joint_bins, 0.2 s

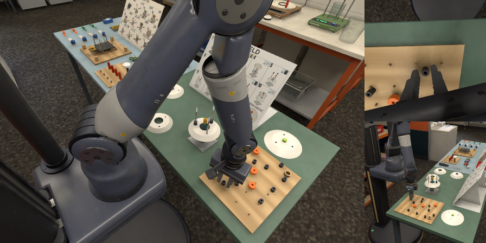R joints 34 45 114 -1 21 -48, 329 -184 29, -1 0 -100, -25 97 0, 24. Torso joints 584. Base. Camera 11 -330 644, 45 52 -72, 77 -64 2

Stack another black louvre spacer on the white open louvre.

128 128 128 128 128 128 23 128 128 128 128
